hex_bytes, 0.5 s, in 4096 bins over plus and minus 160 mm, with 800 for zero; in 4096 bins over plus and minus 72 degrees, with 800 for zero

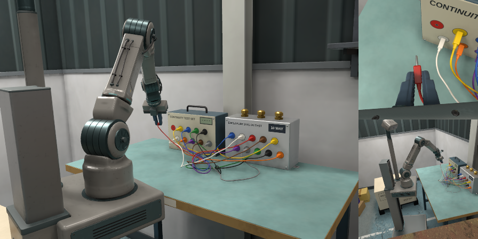R -112 281 1491, 9 87 49, 98 1 -20, 11. Base. Camera 450, -1 18 98, 100 4 0

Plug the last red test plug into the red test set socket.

A0F8EAA616B7802A47FF5800800800
